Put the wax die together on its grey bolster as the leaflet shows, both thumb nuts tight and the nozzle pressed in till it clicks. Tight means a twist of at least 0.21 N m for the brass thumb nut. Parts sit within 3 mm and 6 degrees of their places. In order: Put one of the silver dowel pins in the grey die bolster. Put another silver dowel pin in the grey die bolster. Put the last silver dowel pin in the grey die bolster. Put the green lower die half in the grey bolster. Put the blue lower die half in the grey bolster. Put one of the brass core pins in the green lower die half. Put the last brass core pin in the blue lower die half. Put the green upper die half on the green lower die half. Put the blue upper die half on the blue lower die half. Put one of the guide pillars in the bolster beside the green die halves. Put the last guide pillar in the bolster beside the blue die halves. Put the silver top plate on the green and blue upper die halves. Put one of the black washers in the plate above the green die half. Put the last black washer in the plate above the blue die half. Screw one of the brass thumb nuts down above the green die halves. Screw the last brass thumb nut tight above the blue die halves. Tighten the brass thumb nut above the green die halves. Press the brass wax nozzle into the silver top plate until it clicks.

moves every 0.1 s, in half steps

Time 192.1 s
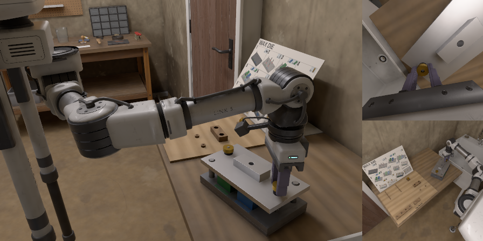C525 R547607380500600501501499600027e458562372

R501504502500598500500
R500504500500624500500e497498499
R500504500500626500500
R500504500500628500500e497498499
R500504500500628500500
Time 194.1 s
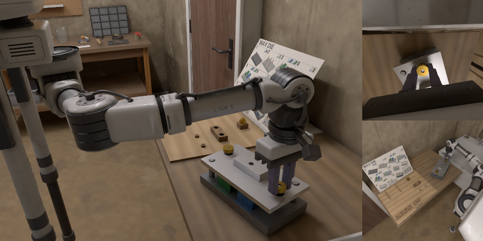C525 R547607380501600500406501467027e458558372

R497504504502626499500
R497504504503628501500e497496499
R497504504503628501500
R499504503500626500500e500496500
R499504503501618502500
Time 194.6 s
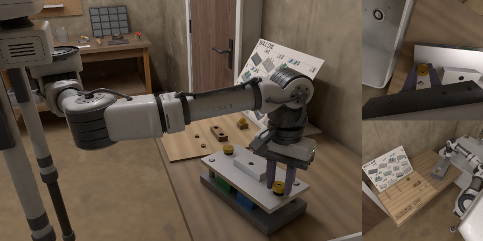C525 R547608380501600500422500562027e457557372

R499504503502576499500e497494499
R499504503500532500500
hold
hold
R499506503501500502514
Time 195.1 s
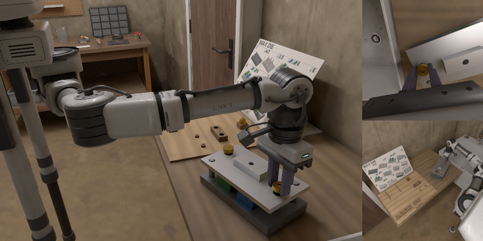C525 R547608380501600500457500590027e457556372

R499506503501500502510
hold
hold
R500500500500492500500
R500498500500450500500
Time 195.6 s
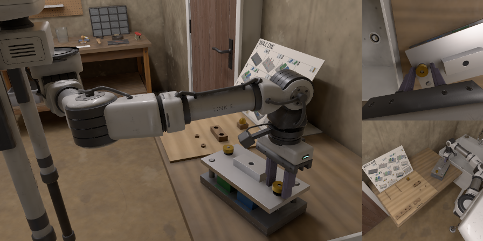C525 R547608380500600501452500588037e457557372

R500498500500404500500e497502499
R500500500500380500500
R500500500500374500500
R500500500500374500500e502508499
R500500500500374500500
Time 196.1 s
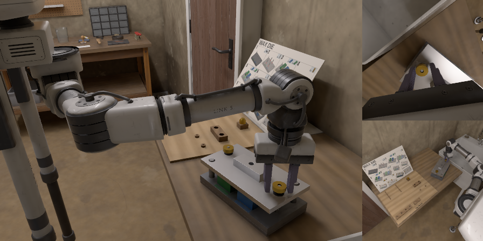C525 R547608380500600501401500512037e458559372

R500500500500374500500e500500500
R500500500500374500500
R502498499500374500500e498498501
R500500500500374500500
R500500500500374500500
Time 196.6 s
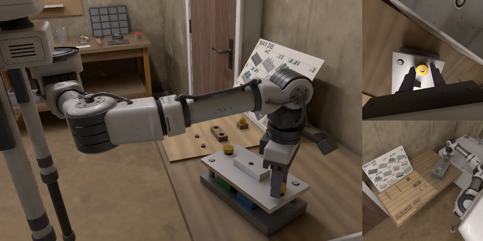C525 R547608380501600501457501410037e458559372

R500500500500374500500e497504499
R500500500500374500500
R500500500500374500500e500500500
R500500500500374500500
R500500500500374500500e503500501
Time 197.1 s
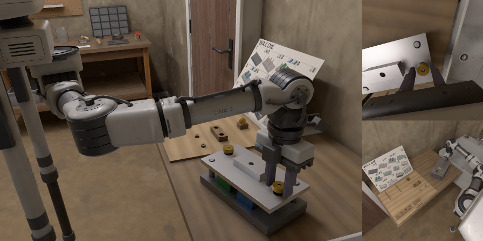C525 R547608380501600501562500422037e458560372

R500502500500374500500
R500500500499374498500e497500499
R500500500499374498500
R500498500500374500500e503498501
R500498500500374500500
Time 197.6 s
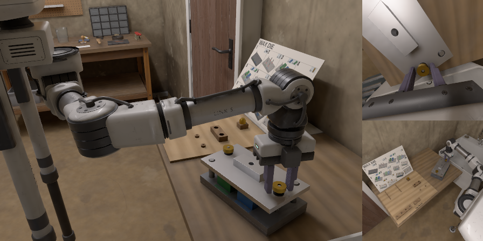C525 R547608380500600501597499523037e458561372

R500500500500374500500
R500502500499374498500e497502499
R500500500499384498463
R499500498500426500500
R500500500500470500500
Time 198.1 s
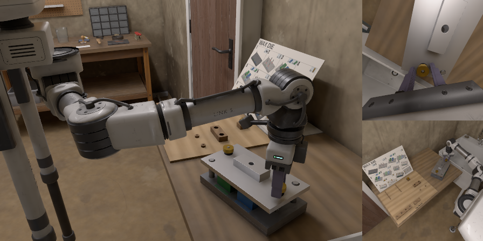C525 R547608380500600501544499590037e458562372

hold
hold
hold
hold
hold
R500498500500550500500e500494500
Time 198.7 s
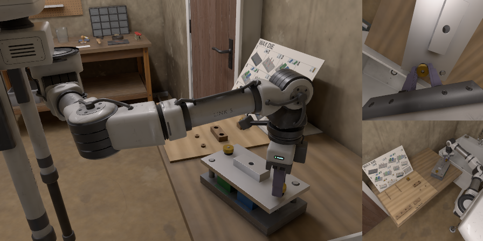C525 R547608380501600501545499589028e458562372

R500500500500600500500
R500500500500624500500e500494500
R500500500500624500500
R500500500500626500500e500496500
R499500498501626502500
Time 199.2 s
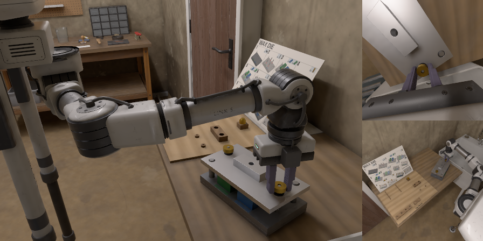C525 R547608381501600501600499501028e458561372

R497500499501626502500e503496501
R497500499500626500500
R497500499500626500500e495494498
R497500499501626502500
R497500499501626502500e496494500
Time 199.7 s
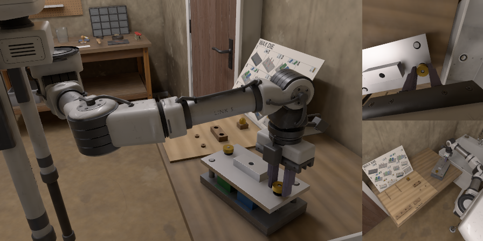C525 R547608380501600501544500410027e458561372

R496500500500626500500
R496500500501626502500e497496499
R496500500501626502500
R496500502501626502500e496492500
R496500502503626501500
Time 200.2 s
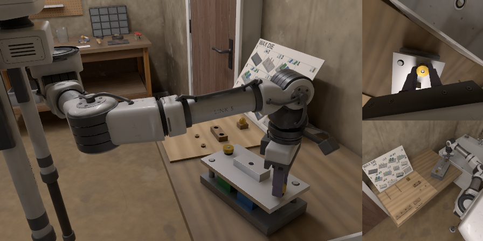C525 R547608380501600500438501421027e458559372

R496500502502626499500
R496500502500626500500e497494499
R496500502502626499500
R496500502502626499500e499496498
R497500504502626499500
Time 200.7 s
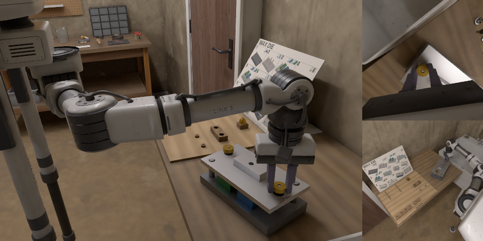C525 R547608380501600500402501522027e458559372

R497500504500626500500e500494500
R499500503500626500500
R499500503502618499500e500490500
R499500503502576499500
R499500503500530500500
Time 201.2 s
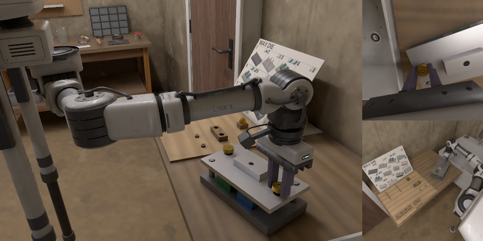C525 R547608380501600500456500590027e457557372

hold
hold
R499500503500500500514
R499500503500500500510
hold
hold
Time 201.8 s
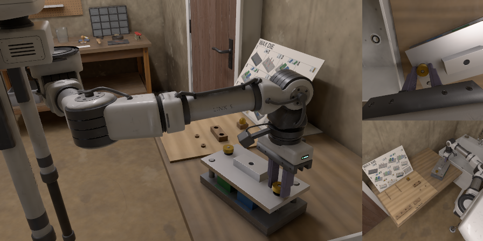C525 R547608380501600500458500591035e457557372

hold
hold
R500498500500490500500
R500498500500448500500
R500500500500404500500e497504499
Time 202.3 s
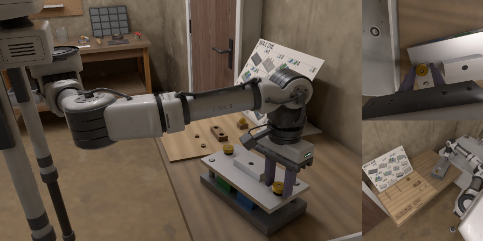C525 R547608381501600500437500578037e457557372

R500502500500380500500
R499500498500376500500e504506500
R500500500500374500500
R500500500500374500500e500502500
R500502500500374500500
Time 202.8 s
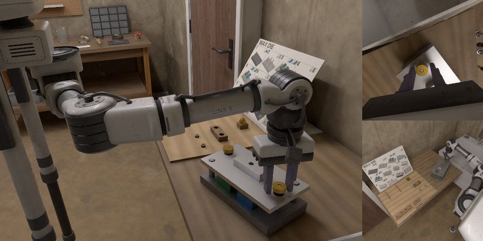C525 R547608380501600501402501478037e457559372

R502498499500374500500e505500502
R500500500500374500500
R500500500500374500500e503500501
R500502500500374500500
R500500500500374500500e505502502
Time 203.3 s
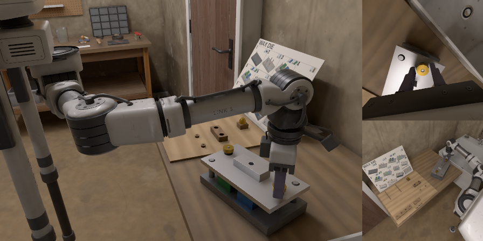C525 R547608380501600501478501403037e458560372

R500500500500374500500
R500500500499374498500e497500499
R500500500499374498500
R500500500498374501500e498498501
R500500500498374501500
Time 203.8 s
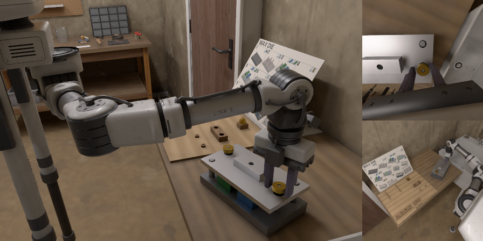C525 R547608380500600501578500438037e458561372

R500500500500374500500
R500500500500374500500e497502499
R500500500500374500500
R500500500500374500500e503498501
R500500500500374500500
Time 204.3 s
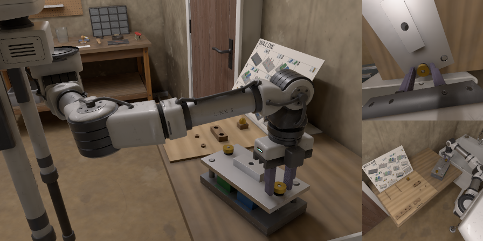C525 R547608380500600501590500544037e458561372

R500500500500374500500e500502500
R500500500500384500463
R500500500500424500500
hold
hold
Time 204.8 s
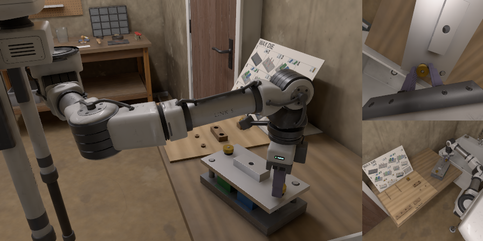C525 R547608380500600501543499590028e458562372

hold
hold
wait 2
R500500500500550500500e500492500
R500500500500600500500
R500500500500624500500e500496500
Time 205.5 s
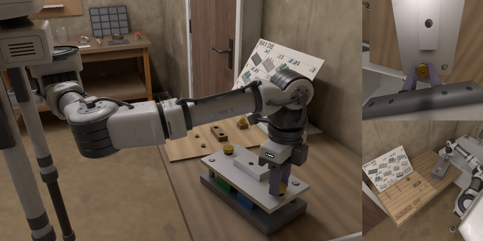C525 R547608380500600501578499563028e458562372

R500500500500624500500
R500500500500626500500e500496500
R499500498500626500500
R499500498500626500500e497494499
R497500499500626500500
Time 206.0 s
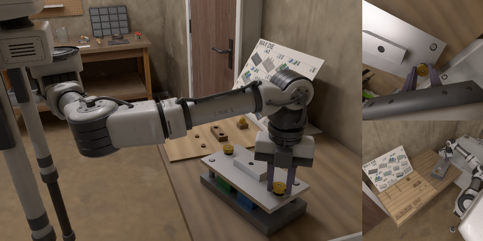C525 R547608380501600501590500457027e458561372

R497500499500626500500e495494498
R497500499500626500500
R497500499501626502500e503496501
R496500500501626502500
R496500500501626502500e497494499
